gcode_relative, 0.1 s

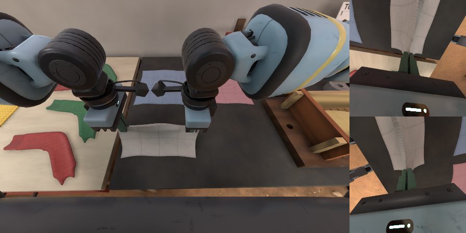R 407 -48 94, 0 0 -100, 100 -1 0, 2. L 409 154 93, -1 0 -100, -100 2 1, 2. Base. Head 0 55. Camera 228 0 406, 57 0 -82, 0 -100 0

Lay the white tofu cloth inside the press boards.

T1 G91 G1 X0.0 Y-0.5 Z9.9 A0.0 B0.0 C0.0 S0.0
T2 G91 G1 X0.0 Y-0.5 Z9.8 A0.0 B0.0 C0.0 S0.0
